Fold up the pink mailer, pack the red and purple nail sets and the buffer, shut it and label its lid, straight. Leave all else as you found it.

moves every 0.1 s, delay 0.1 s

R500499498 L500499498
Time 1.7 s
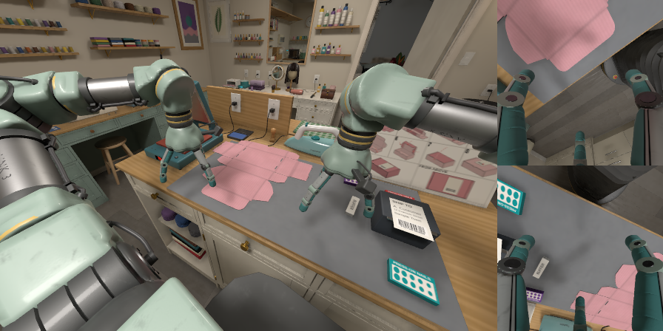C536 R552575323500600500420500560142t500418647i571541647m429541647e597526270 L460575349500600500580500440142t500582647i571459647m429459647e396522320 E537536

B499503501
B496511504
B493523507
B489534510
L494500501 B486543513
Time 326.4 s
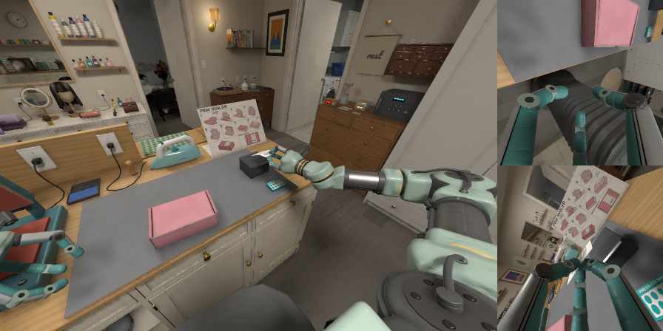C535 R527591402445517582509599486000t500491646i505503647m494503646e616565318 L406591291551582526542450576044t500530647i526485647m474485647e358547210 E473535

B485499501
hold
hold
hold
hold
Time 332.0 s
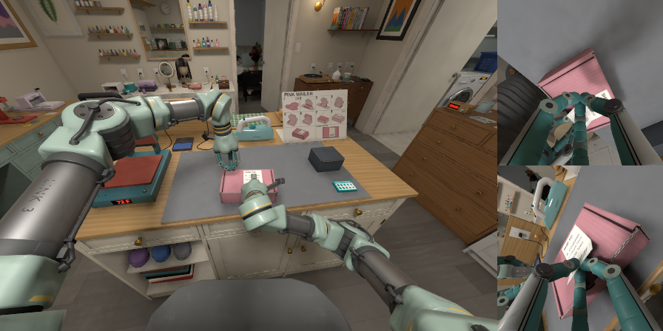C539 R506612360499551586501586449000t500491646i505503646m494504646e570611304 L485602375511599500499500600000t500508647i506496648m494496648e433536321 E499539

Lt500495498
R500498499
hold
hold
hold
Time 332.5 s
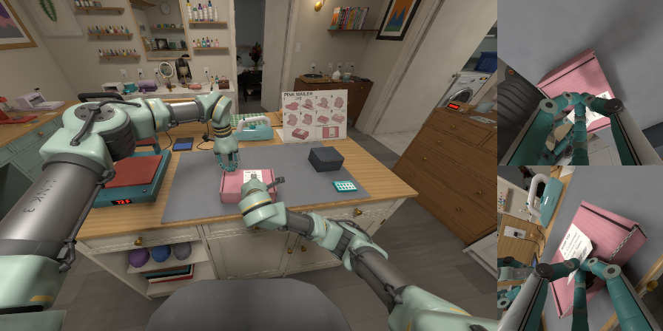C539 R506612360499553585500585447000t500491646i505503646m494504646e569611304 L485603375511599500499500600000t500508647i507497647m494497647e432536321 E499539

R501498499
hold
L499498498t500495498
hold
Lm506503497
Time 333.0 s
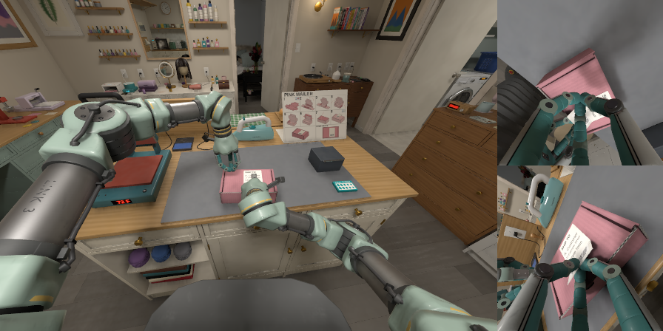C539 R506612360499553585500585447000t500491646i505503646m494504646e569611304 L484603375511599500500500600000t500508647i507497647m494497647e432536321 E499539

Lt500496497i495503497
hold
L504500498
L511501498
L525504497
L542507496
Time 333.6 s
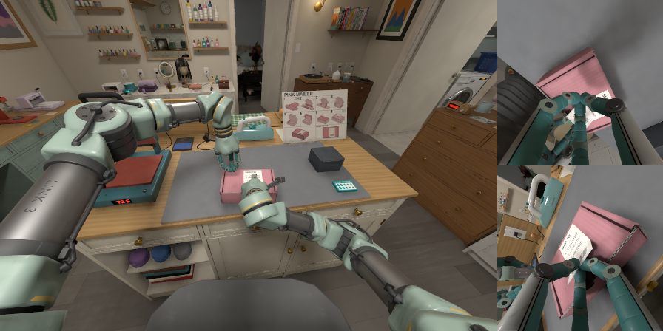C539 R506612360499553585500585447000t500491646i505503646m494504646e569611304 L486603375511599500499500600000t500508647i507497647m494497647e433536321 E499539

L551510495
L552513495
L541516495
L525520496
L511520497
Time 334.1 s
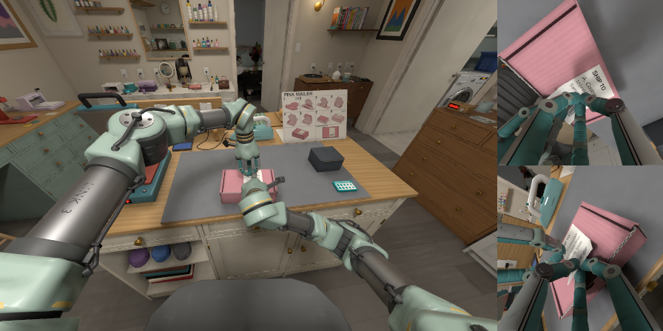C539 R506612360499553585500585447000t500491646i505503646m494504646e569611304 L504608374510599500500500600000t500508647i507497647m494497647e447540323 E499539

L503518498
L500515498
L499513498t500496498
L500515498t500491495i489507493m512507492
L500518498t500479487i475515480m527515478
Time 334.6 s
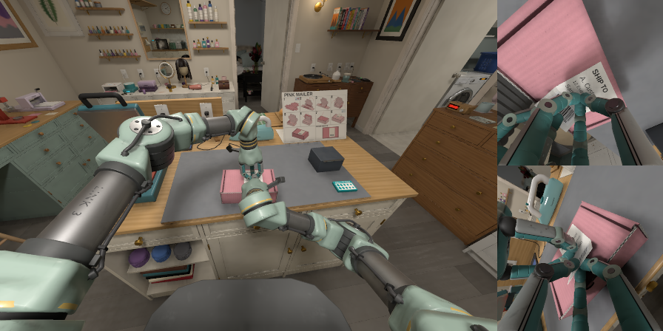C539 R507612361500553585500585447000t500491646i506503647m494504646e569611305 L506613374511599501499499600000t500508646i506497646m494497647e450544324 E499539

L500519498t500469478i464521464m537521462
Lt500469476i463521462m537522460
Lt500470477i464521463m537522461
Li463521463
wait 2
Rt500504498i495497497m504497497
R499497499t500501500i499500500m501500500
Rt500498500i501501500m499501500
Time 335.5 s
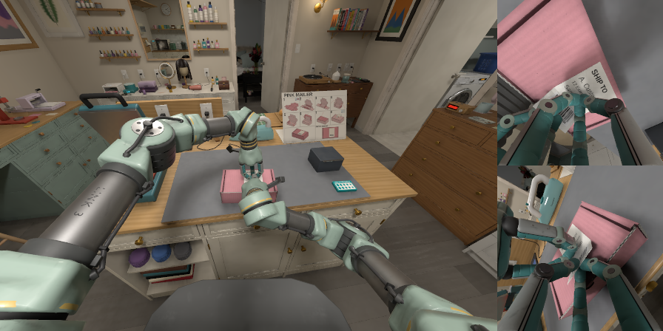C539 R507612362500553585500585447000t500491646i505503646m494504646e570611306 L506613375511599502499498600000t500505645i505497645m495497646e450545325 E499539

Rt500497500i503501500m498501500
Rt500496499i503502499m497501499
Rt500492500i509505499m493504500
R501496496t500494500i511505499m491504500
R501493491i511505500m491504501
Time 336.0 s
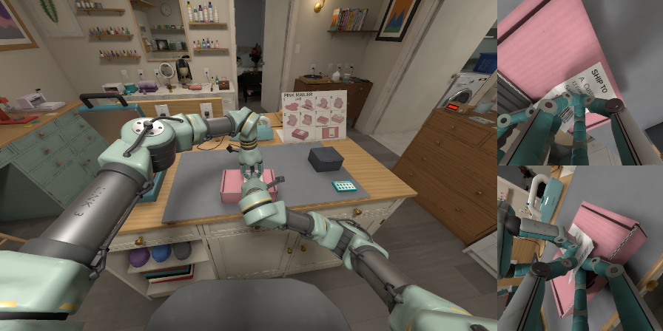C539 R506612361499553585500585447008t500486646i508507646m490507646e569611306 L506613375511599502499498600000t500505645i505497645m495497646e451545325 E499539

R502490486i511502500m493502500
R504487481i510500500m499500500
R509485479501499500500
R514483481501496500500t500498500i503497498m501500500 L498516498
R527484490500492500500i498499500
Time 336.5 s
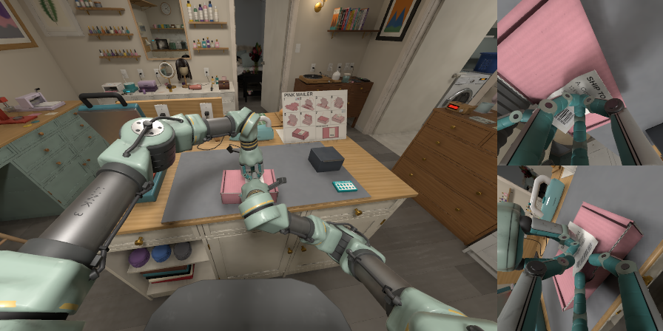C539 R507609356499553585501585447025t500482647i521511647m482510646e567614303 L506614374511599501499499600000t500505645i505497645m495497646e450545324 E499539

R542483500499488499500t500497500m499501500
R555481505499484499500
R562479505499481500500t500498500i499501500m498501500
R563478505500481500500i500501500
R560478504500481500500t500499500
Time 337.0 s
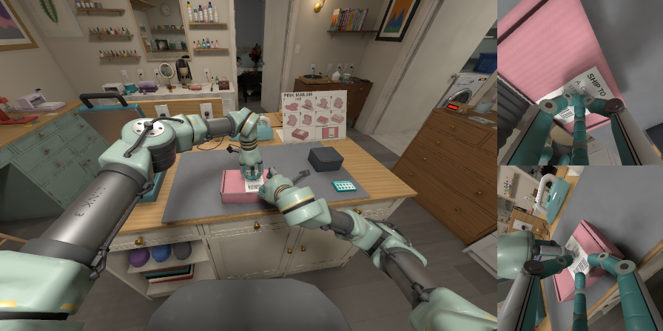C539 R523602355485553583510584447027t500479647i519511646m482510646e593604302 L506614375511599501499499600000t500505645i505497645m495497646e450545325 E499539

R547481503501484500500t500499500
R534485503501488501500
R518491502
R508495502
R502498501
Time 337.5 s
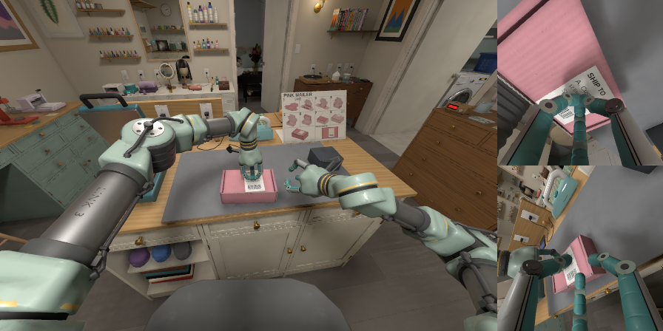C539 R540595356468553579520585451029t500477647i519511647m481511646e620590288 L506614375511599501499499600000t500505645i505497645m495497646e450545325 E499539

hold
hold
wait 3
R498501501
R498502501
hold
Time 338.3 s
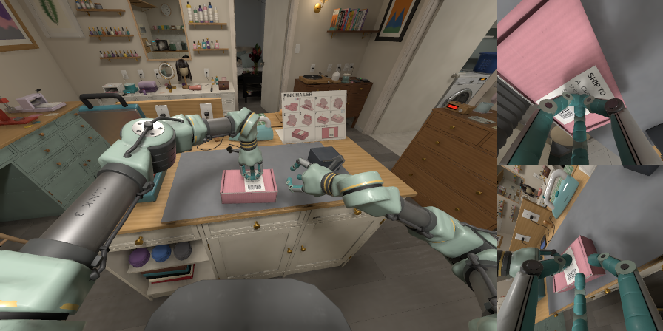C539 R541595357467553579520585451029t500477647i519511647m481511646e621589287 L506614375511599501499499600000t500505645i505497645m495497646e450545325 E499539

hold
hold
hold
L498513498499501501500
L498510498499503501500
L498509499499505501500
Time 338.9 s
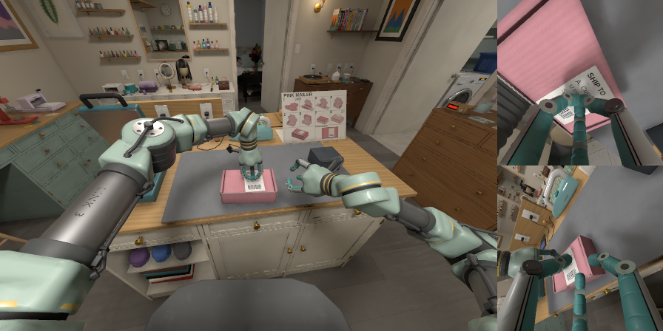C539 R541596357467553578520585451029t500477647i519511647m481511646e621590287 L506614375511599501500499600000t500505645i505497645m495497646e450545325 E499539

L497507500499507500500
L497507501499507500500
L497507502499507500500
R499499500
hold
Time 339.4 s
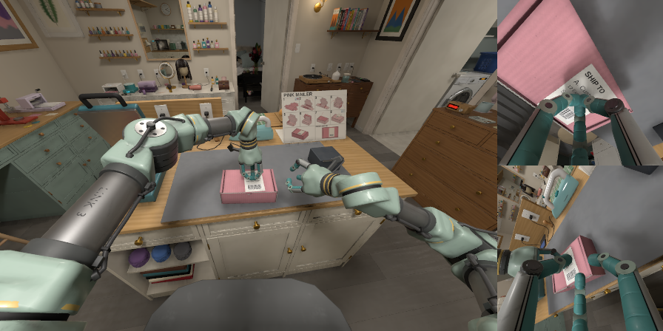C539 R541596356467553578520585451029t500477647i519511647m481511646e621590287 L506614375511599499508500600000t500505645i505496645m495497646e451545325 E499539

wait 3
L496505501
L496503501
L496501501
L496498501
L497494500
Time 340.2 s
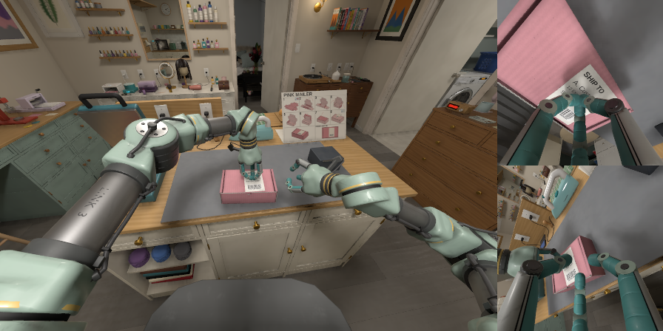C539 R541596356467553578520585451029t500477647i519511647m481511646e621590287 L505614375511599499510500600000t500505645i505496645m495497646e451545324 E499539

L497491499
L498490498t500470478
hold
L499496497
Lt500470477
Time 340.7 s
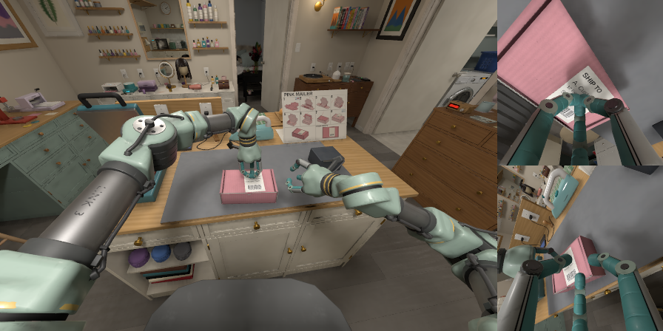C539 R541596356467553578520585451029t500477647i519511647m481511646e621590286 L505611375510599499510500600000t500505645i505497646m495497646e451543323 E499539

hold
Lt500471477i464521462
Lt500475482i468518470m532520469
Lt500481487i475514479m526516478
L498499498t500487491i482510486m518513485
Lt500494495i489505493m510508492
Lt500500499i497500499m502504498
Li497500499
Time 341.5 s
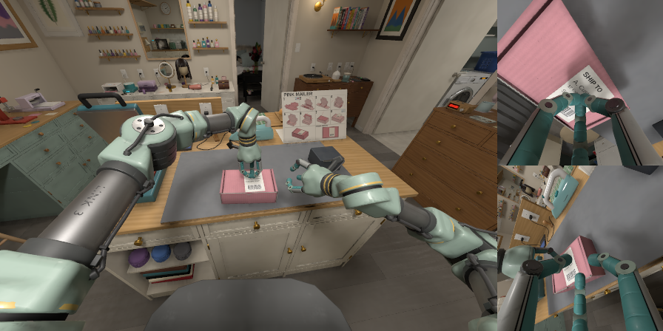C539 R541596356467553578520585451029t500477647i519511647m481511646e621590286 L505611375510599499510500600000t500507645i505497646m494497646e451543324 E499539

Li497500499
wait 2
L499498505501497500500i497501498
L500498511501494500500
L502500516500491500500
L502504517500491500500
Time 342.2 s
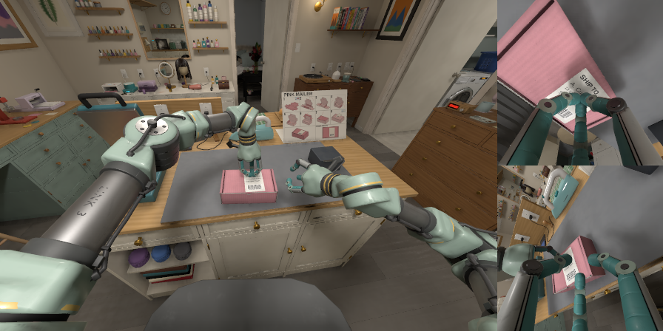C539 R541596356467553578520585451029t500477647i519511647m481511646e621590286 L505611377510599500506500600000t500509646i506496646m493498647e452544324 E499539

L501509512500493500500
L500513506
L499514501
L498516499t500486492i482510488m518511486
Lt500475483i470517473m531519471
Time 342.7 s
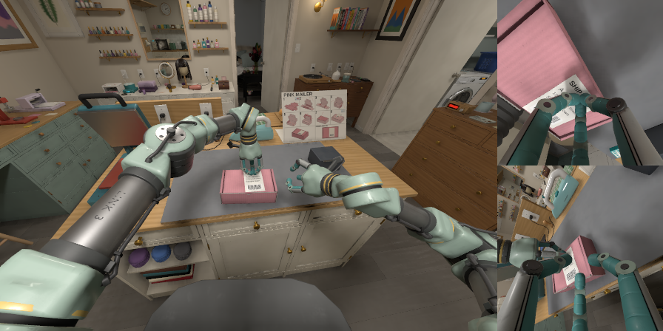C539 R541596356467553579520585451029t500477647i519511647m481511646e621590287 L506613382511599501498500600000t500508645i506496645m493497647e460548324 E499539

L499516499t500470478i464521464m537522461
Lm537521462
L499514498t500471479
L499508497
L499501496t500501502i500501502m501500501
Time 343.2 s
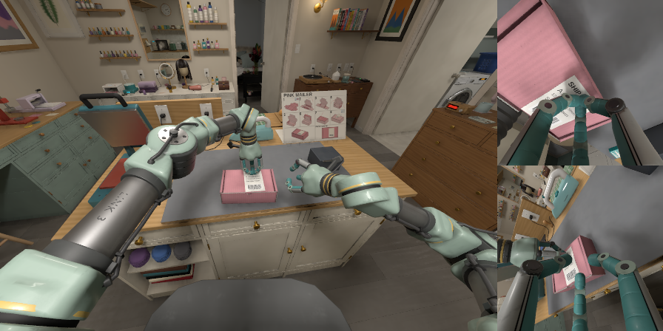C539 R541596357467553578520585451029t500477647i519511647m481511646e621590287 L506614383511599501498499600000t500505644i504496644m494498645e461549324 E499539

L499496489m502500501
L500491479t500500502i500502502
L501491463t500496498i495504496m509504495
L502492451t500482489i478513483m525513482
L502495451t500471479i466520466m536520466
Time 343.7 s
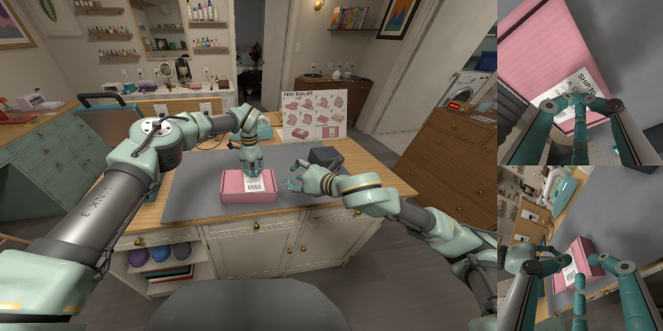C539 R541596356467553578520585451029t500477647i519511647m481511646e621590286 L506612375510599500498500600000t500507647i505496647m493497647e454544323 E499539

L502500459t500469476i463522461m539521460
L501508474i464522462
L500514486m538521461
L499517494
L499516497t500473479i467521466m535520464
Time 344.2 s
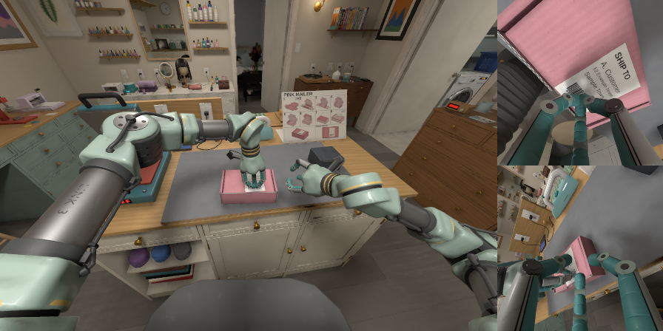C539 R541596356467553578520585451029t500477647i519511647m481511646e621590286 L507614363510599501498500600000t500505645i504496646m494498646e444542324 E499539

L499515497i466521465m536520463
Lt500471478i465522463m538521461
hold
hold
hold
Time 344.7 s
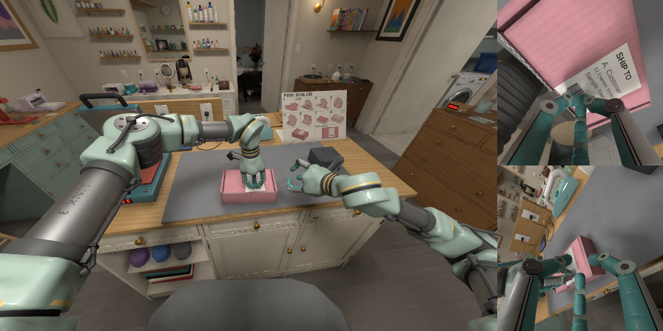C539 R541596357467553578520585451029t500477647i519511647m481511646e621590287 L507614364511599502498499600000t500506645i504497645m494498646e444543325 E499539

hold
L499508498
L499501499
L501495505
L502490512
L505490521
L505493525
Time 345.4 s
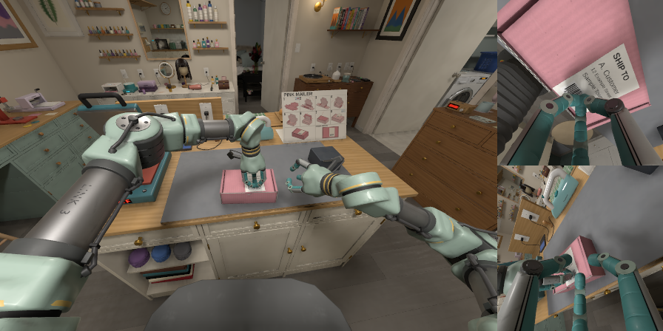C539 R541596356467553578520585451029t500477647i519511647m481511646e621590286 L508613365510599500498500600000t500505645i504497646m494498646e445542323 E499539

L505502519
L502511510
L500515503
L498515500
L498515500
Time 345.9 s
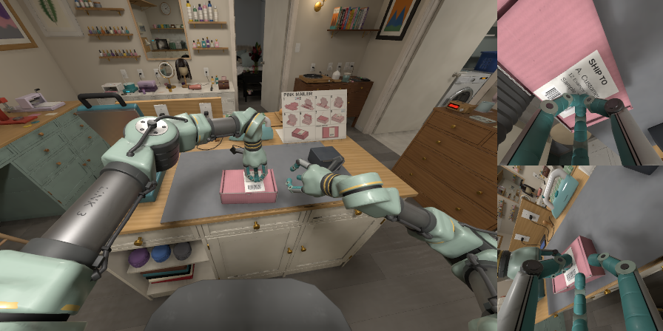C539 R541596356467553578520585451029t500477647i519511647m481511646e621590286 L509614372510599500498500600000t500505645i504496646m494498646e452544324 E499539

hold
hold
hold
hold
hold
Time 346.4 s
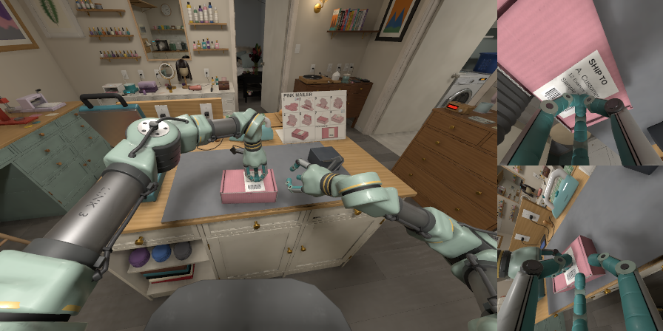C539 R541596357467553579520585451029t500477647i519511647m481511646e621590287 L510614373511599501498500600000t500505645i504496645m494498646e453545325 E499539

L498508500
L498501500
L498491500
L498480499
L495470496
L490465491
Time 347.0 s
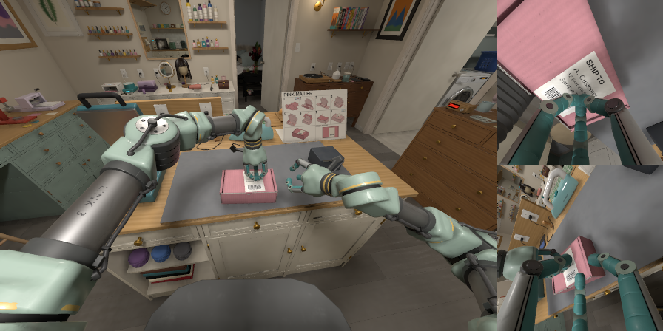C539 R541596356467553578520585451029t500477647i519511647m481511646e621590286 L509611372510599500498500600000t500505645i504496646m494498646e453543323 E499539

L476468484t500478485i473517475m530516473
L463472478t500493496i490507492m512506491
L451476473t500509501i509496500m494495499
L445478470t500506501i506498501m496496500
L442479468t500512501i512494501m490493500
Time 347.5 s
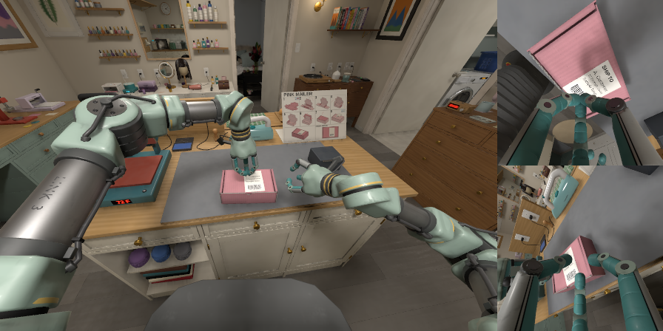C539 R541596356467553578520585451029t500477647i519511647m481511646e621590286 L497600366510599501498500600002t500509645i507495645m492496645e439534322 E499539

L441479467t500505501i506497501m495497501
L441479466t500511500i511494500m490494500
L441479466t500503500i504498500m496498500
L442479467t500511500i510495500m490494500
L446480469t500504500i503498500m496498500
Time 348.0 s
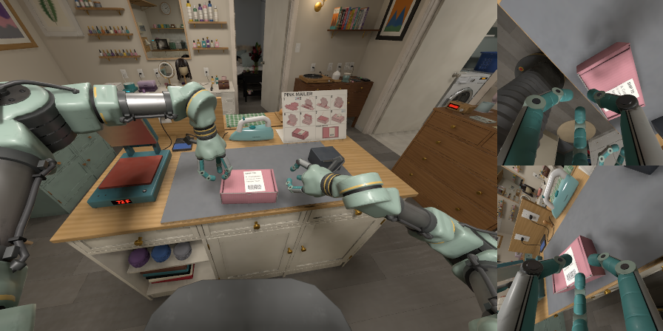C539 R541596356467553578520585451029t500477647i519511647m481511646e621590286 L474591353511599501498499600026t500521647i518489646m482490646e413526313 E499539

L456484475t500508500i507496500m493496500
L468488481
L482493489
hold
hold
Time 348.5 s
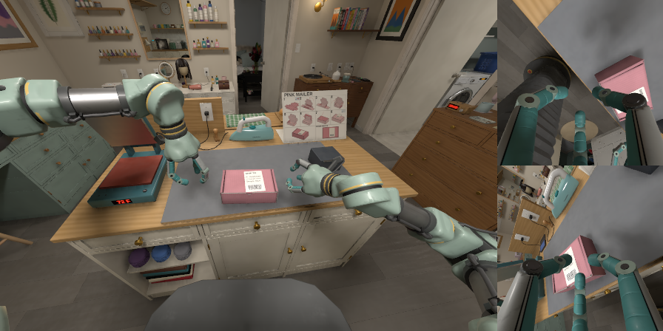C539 R541596356467553578520585451029t500477647i519511647m481511646e622590286 L460586345511599500498500600043t500530647i526485646m475485646e397523303 E499539

hold
hold
L499499498
hold
hold
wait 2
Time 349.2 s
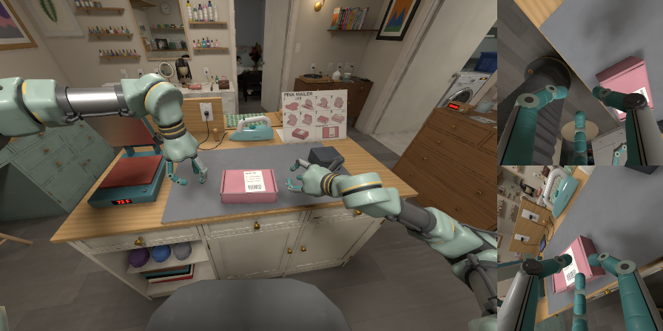C539 R541596356467553578520585451029t500477647i519511647m481511646e621590286 L459586345510599500498500600044t500530647i526485646m474485646e396523303 E499539

hold
hold
hold
hold
hold
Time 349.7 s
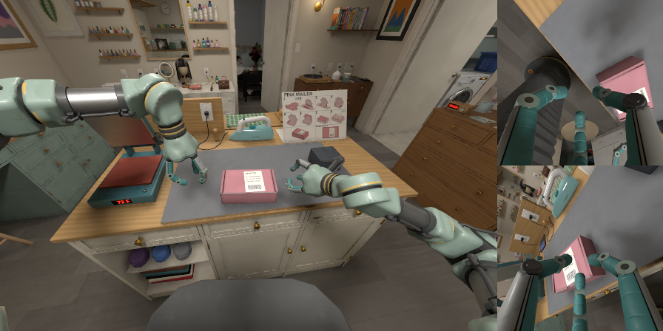C539 R541596356467553578520585451029t500477647i519511647m481511646e621590286 L459586345510599500498500600044t500530647i526485646m474485646e396523303 E499539

done
